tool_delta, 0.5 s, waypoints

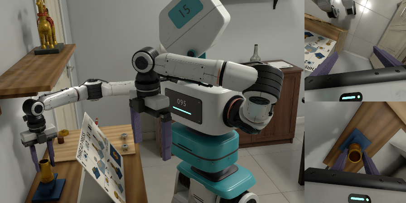R -479 685 1145, 1 100 0, 80 -1 60, 51. L -27 451 833, 0 100 0, 60 0 -80, 128. Base. Camera 810, -2 35 94, 100 6 0

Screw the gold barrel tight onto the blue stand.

R500499500501500506481 B500500500
